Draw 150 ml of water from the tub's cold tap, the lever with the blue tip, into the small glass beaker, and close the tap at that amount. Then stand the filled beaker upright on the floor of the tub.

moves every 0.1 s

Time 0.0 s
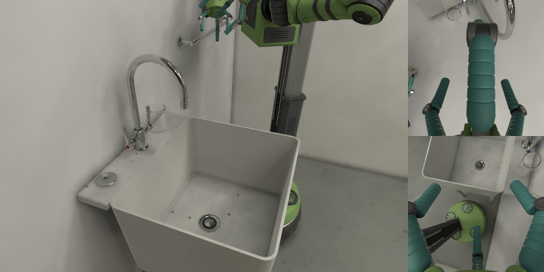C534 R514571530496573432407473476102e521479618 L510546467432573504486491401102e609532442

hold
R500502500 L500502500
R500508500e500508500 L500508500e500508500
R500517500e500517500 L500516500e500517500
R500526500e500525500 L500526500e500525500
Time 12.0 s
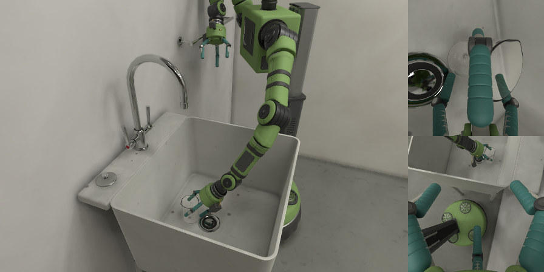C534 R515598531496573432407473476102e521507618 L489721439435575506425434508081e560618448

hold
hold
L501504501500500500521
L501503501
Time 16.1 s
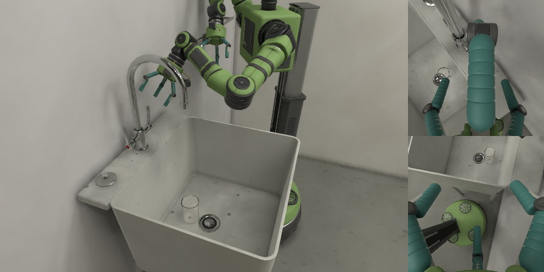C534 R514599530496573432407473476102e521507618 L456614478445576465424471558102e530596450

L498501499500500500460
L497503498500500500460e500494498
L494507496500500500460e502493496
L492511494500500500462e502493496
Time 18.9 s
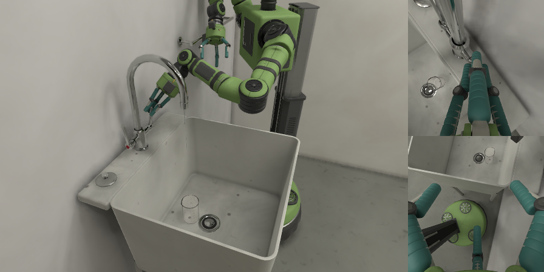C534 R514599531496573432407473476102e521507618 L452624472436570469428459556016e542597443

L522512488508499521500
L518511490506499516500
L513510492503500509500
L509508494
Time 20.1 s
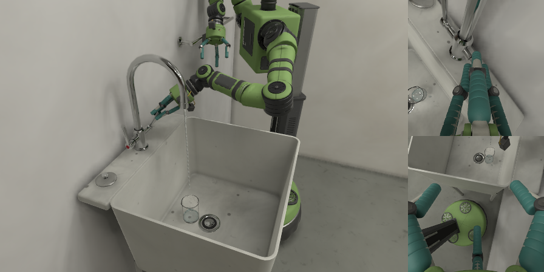C534 R514599531496573432407473476102e521507618 L458626470418553476443435550016e558596437

hold
hold
hold
hold
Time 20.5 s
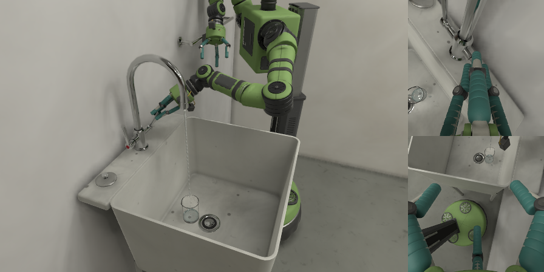C534 R514599530496573432407473476102e521507618 L458626470418553476443435550016e558596437

hold
hold
hold
hold
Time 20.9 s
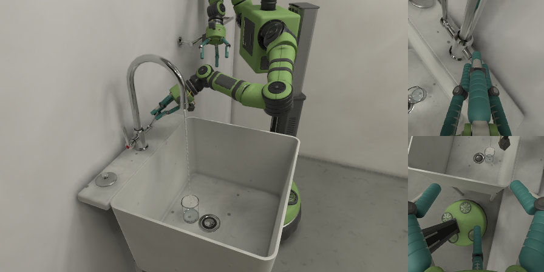C534 R514599530496573432407473476102e521507618 L458626470418553477443435550016e558596437

hold
hold
hold
hold
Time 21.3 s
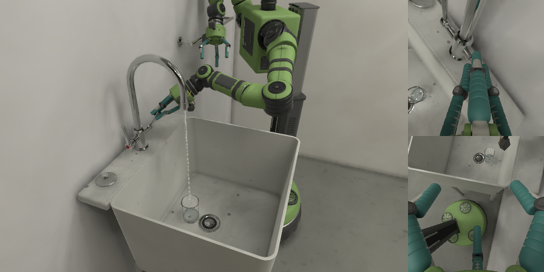C534 R514599530496573432407473476102e521507618 L458626470418553477443435550016e558596437

hold
hold
hold
hold
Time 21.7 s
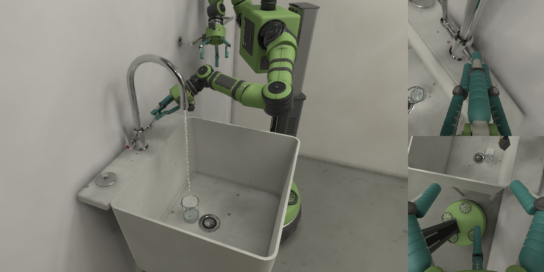C534 R514599530496573432407473476102e521507618 L458626470418553477443435550016e558596437

hold
hold
hold
hold
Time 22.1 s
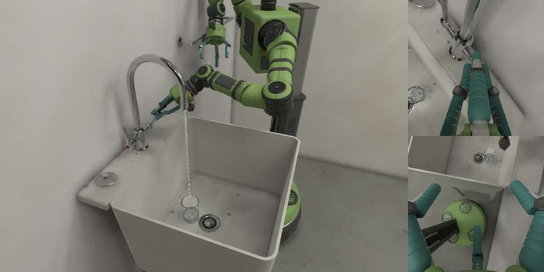C534 R514599530496573432407473476102e521507618 L458626470418553477443435550016e558596437

hold
hold
hold
hold
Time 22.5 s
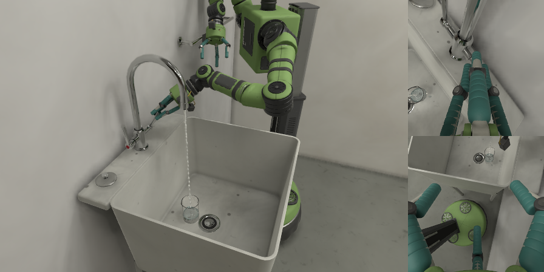C534 R514599530496573432407473476102e521507618 L458626470418553477443435550016e558596437

hold
hold
L505505496
hold
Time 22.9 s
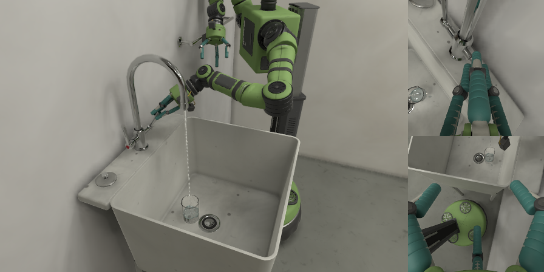C534 R514599530496573432407473476102e521507618 L458626470418553477443435550016e558596437

hold
hold
hold
hold
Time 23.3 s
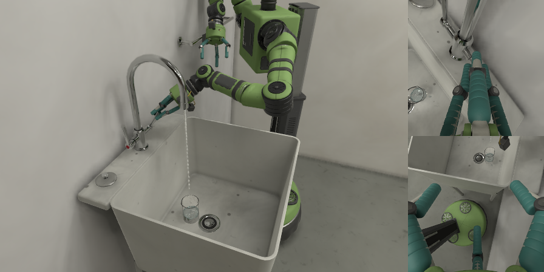C534 R514599530496573432407473476102e521507618 L458626470418553477443435550016e558596437

L505504497
L503503498498499496500
L496498501496499492500
L488493504494499487500
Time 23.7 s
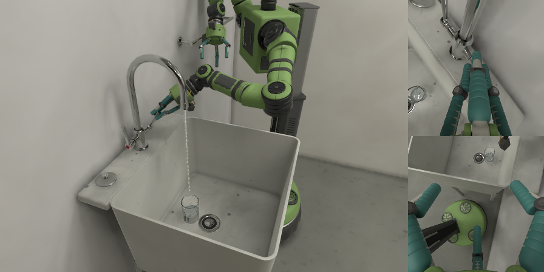C534 R514599530496573432407473476102e521507618 L458626470419553476443435550016e557596437

L481491507492499481500
L476491509490499479500
L474493510490499477500
L474496511490500477500
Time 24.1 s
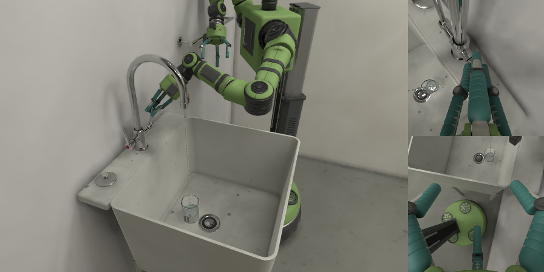C534 R515598530496573432407473476102e521507618 L453624472431566471431452554016e541598443

L477497510493500482500
L481498509495501488500
hold
hold
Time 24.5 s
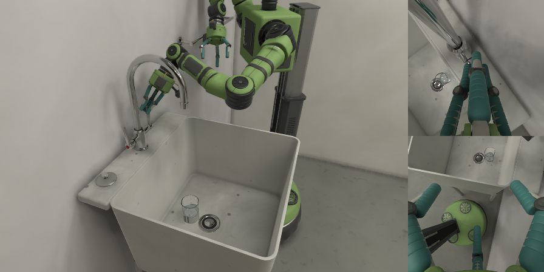C534 R515598530496573432407473476102e521507618 L448623474446576464423473557015e529597450

L496500502
L500501499
L501501499
hold
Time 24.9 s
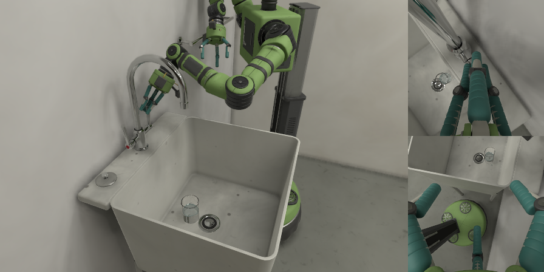C534 R514599530496573432407473476102e521507618 L448623474446576464423473558015e530596450

hold
L501501499501500501500
hold
hold
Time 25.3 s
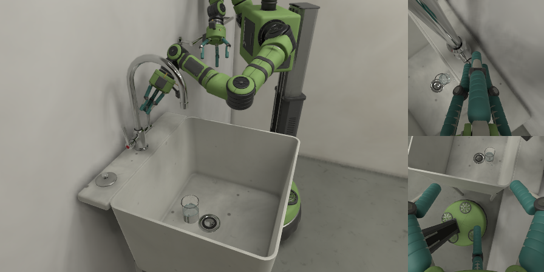C534 R514599530496573432407473476102e521507618 L448623474445575464424471558015e531597449

L508502495503500506500
L515503492505500511500
L517504491505500512500
L514504493504500509500
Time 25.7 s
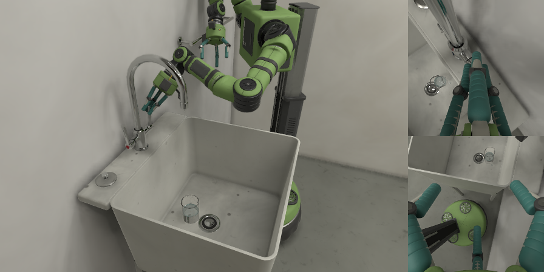C534 R514599530496573432407473476102e521507618 L450623473439572467426464557015e537597445

hold
hold
hold
hold
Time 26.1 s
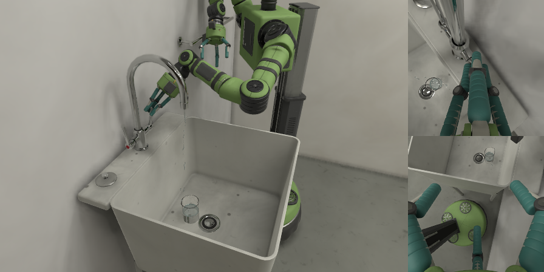C534 R514599530496573432407473476102e521507618 L452624472434569470429457556015e541597443

hold
hold
hold
L501502498
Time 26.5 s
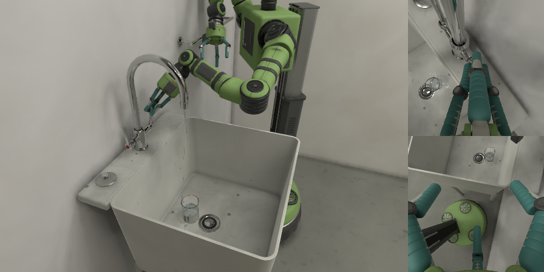C534 R514599530496573432407473476102e521507618 L452624472434569470429457556015e541597443

L495500501498500496500
L487498505497500493500
L480497509495500489500
L477498510494500488500
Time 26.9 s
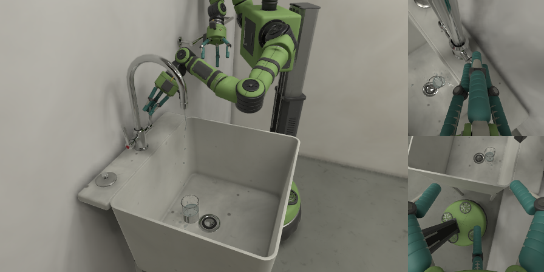C534 R515598530496573432407473476102e521507618 L451623473439572468426463557015e536597446

L481498509496500491500
L488499506
L496500502
L500501499
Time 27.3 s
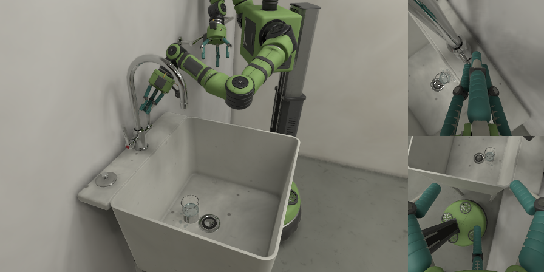C534 R515598530496573432407473476102e521507618 L448623474446576464423472557015e529597450

L501501499
hold
hold
hold
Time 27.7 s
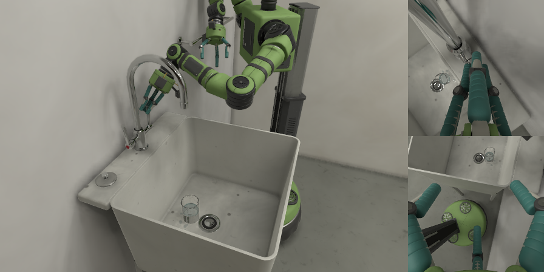C534 R514599530496573432407473476102e521507618 L448623474445576464423471557015e531596449

hold
hold
L501501499500500499540
L501501499500500499540
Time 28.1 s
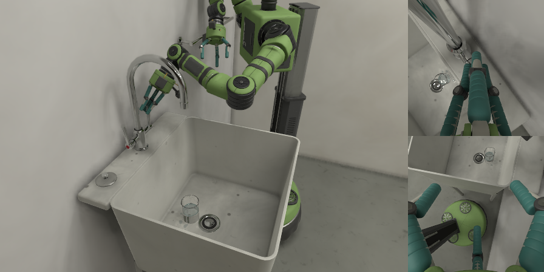C534 R514599530496573432407473476102e521507618 L448623474445576465423471557018e531596449

L500500499500500500540
L500499500500500500540
L500499500500500500540
L500499500500500500531
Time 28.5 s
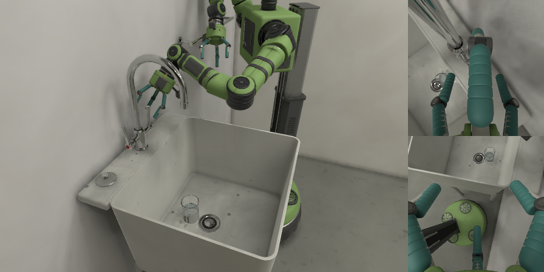C534 R514599530496573432407473476102e521507618 L449624474445576465423472557094e531596449

L500500500
hold
L500500500
L501498501
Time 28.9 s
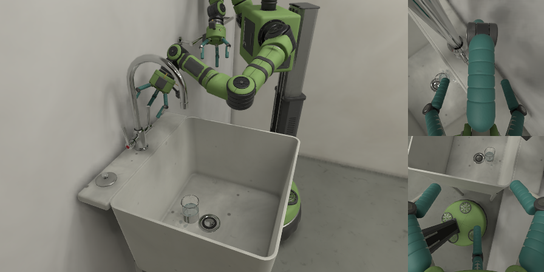C534 R514599530496573432407473476102e521507618 L449624474445576465423471557102e531596449

L504495503
L508490505
L512486506
L517488505502500501500
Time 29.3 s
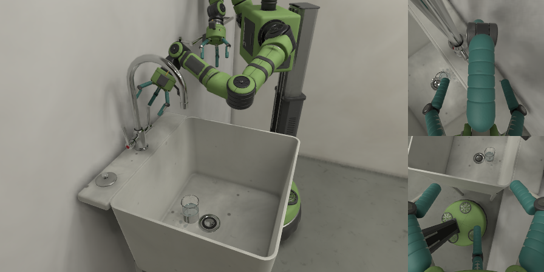C534 R514599530496573432407473476102e521507618 L450622475445576465423471557102e531596449

L521493502503499501500
L525507495505498501500
L526521487507497502500
L527536479510496503500
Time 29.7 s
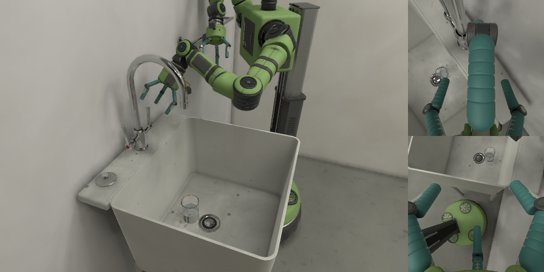C534 R514599530496573432407473476102e521507618 L456620475445576466423469555102e537596445

L527547474511496503500
L527553470512496503500
L527556469512496503500
L528557468513495503500
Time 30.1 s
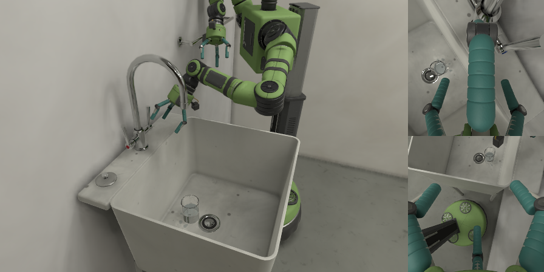C534 R514599530496573432407473476102e521507618 L464635467444578473422460548102e553596438

L528557469513495503500
L529557470513495503500
L530558471513495504500
L531558474513495504500
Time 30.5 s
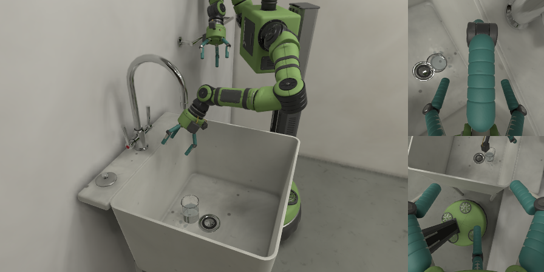C534 R515599530496573432407473476102e521507618 L474655456442579482421450536102e567592434

L533558476513496504500
L534558478513496503500
L534557481512496503500
L531550484511496503500e515509503
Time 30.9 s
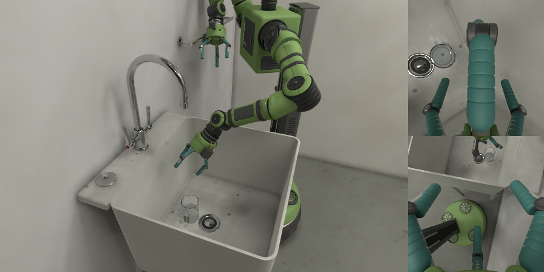C534 R515599530496573432407473476102e521507618 L484673448439579490422443524102e574590434

L526543488509497502500e517516505
L522536490508497502500e519522508
L522536489508497502500e521526510
L526542486509496502500e523529513
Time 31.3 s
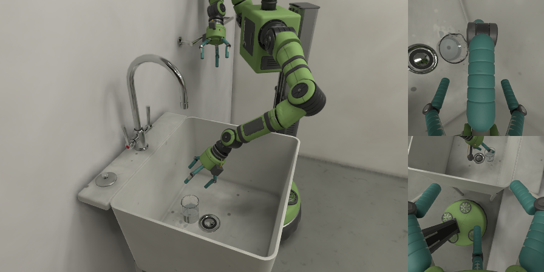C534 R514599530496573432407473476102e521507618 L491685445438578495422439517102e579596436

L530547484510496503500e522531515
L529545485509496503500e517529515
L524538487508496503500e512524513
L517528491506497502500
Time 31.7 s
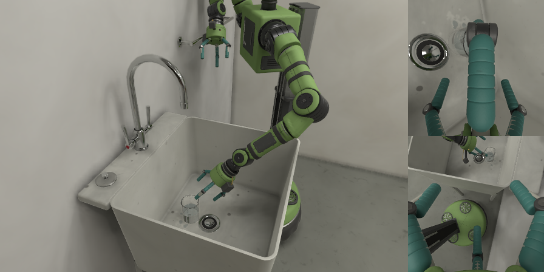C534 R515599530496573432407473476102e521507618 L500700440435576501424436506102e585605440

L511518494
L506510496
hold
hold
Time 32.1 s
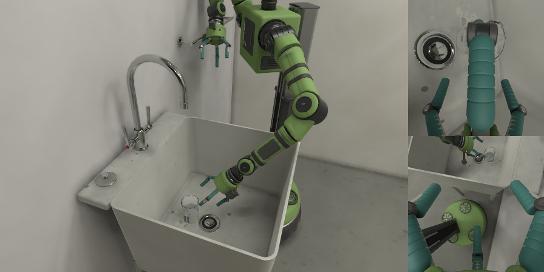C534 R514599530496573432407473476102e521507618 L503704439434576502425434503102e585607441

hold
hold
L497503500
L494506500
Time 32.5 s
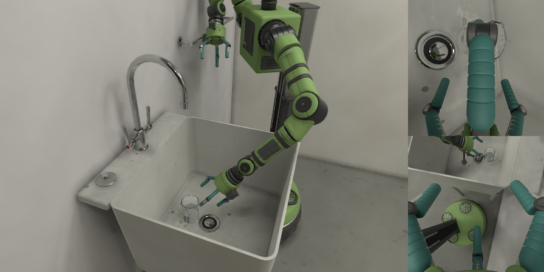C534 R514599530496573432407473476102e521507618 L503705439435576502424435503102e585608441

L488513500
L484519501
L480523501
L478525501
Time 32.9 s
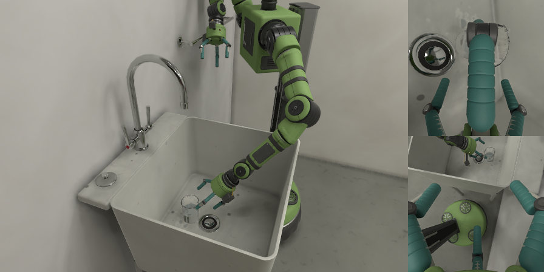C534 R515599530496573432407473476102e521507618 L499710439435576502425434503102e579612443

L478524500
L480522500
L482519500
L485517501
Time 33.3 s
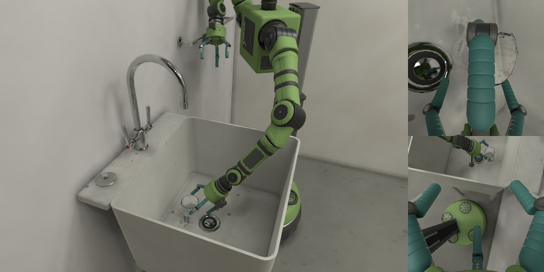C534 R514599530496573432407473476102e521507618 L492717439435576502425434503102e570617446

L488513500
L491509500e483504505
hold
hold
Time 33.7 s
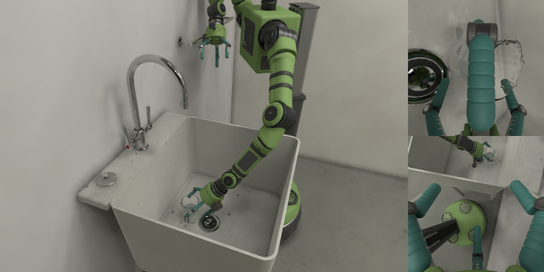C534 R514599530496573432407473476102e521507618 L489720439435576502425434503102e564619448

hold
hold
hold
hold
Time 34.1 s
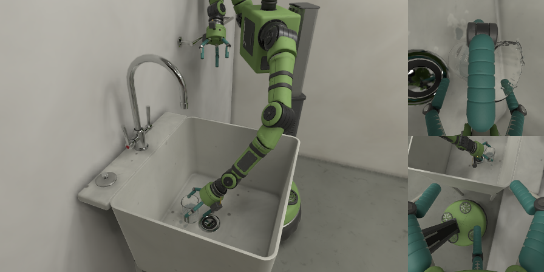C534 R514599530496573432407473476102e521507618 L489720439435576502424435503102e564619448

L500500500500500500460
L500500500500500500460
L500500500500500500460
L500500500500500500460
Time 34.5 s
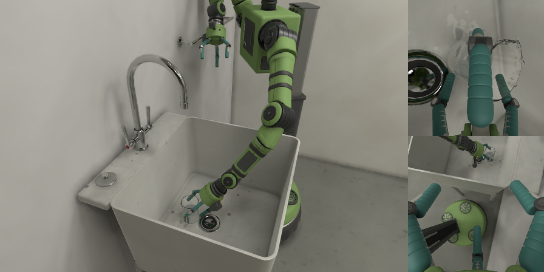C534 R514599530496573432407473476102e521507618 L489720439435576502424435503081e564619448

L500501500500500500460
L500501500500500500460
L500501500500500500460
hold
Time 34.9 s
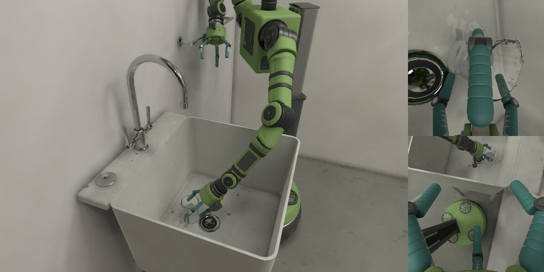C534 R515599530496573432407473476102e521507618 L489720439434576502425434503080e564619448

hold
hold
hold
hold
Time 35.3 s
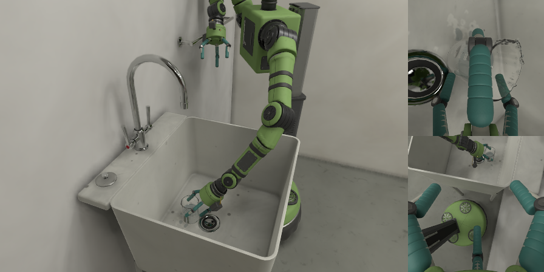C534 R515599530496573432407473476102e521507618 L489720439434576502425434503080e564619448

hold
hold
hold
hold
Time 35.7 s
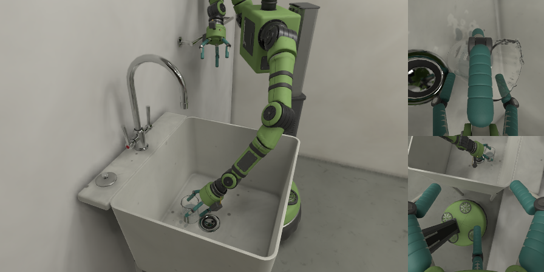C534 R515599530496573432407473476102e521507618 L489720439434575502425434503080e564619448

hold
hold
hold
hold
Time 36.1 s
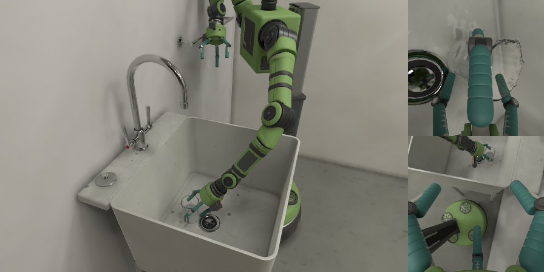C534 R515599530496573432407473476102e521507618 L489720439434575502425434503080e564619448

hold
hold
L500499500
L500495500
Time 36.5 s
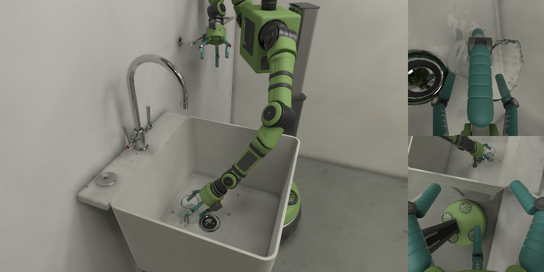C534 R515599530496573432407473476102e521507618 L489720439434575502425434503080e564619448

L500489500
L500481500
L500478499
L500479500
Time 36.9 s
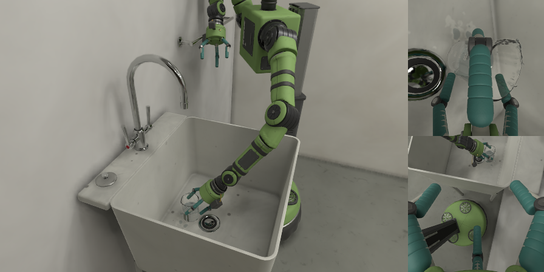C534 R514599530496573432407473476102e521507618 L489716439435576502424435503080e567616446

L500484500
hold
hold
hold
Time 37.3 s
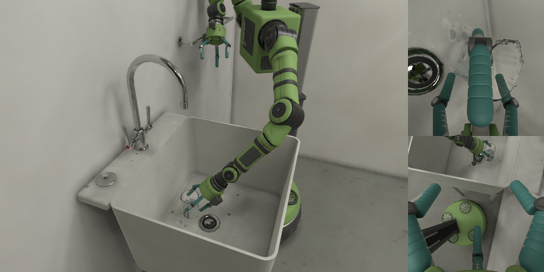C534 R514599530496573432407473476102e521507618 L489713439435576502424435503080e569614444

hold
hold
L499497498500499500500
L498494495
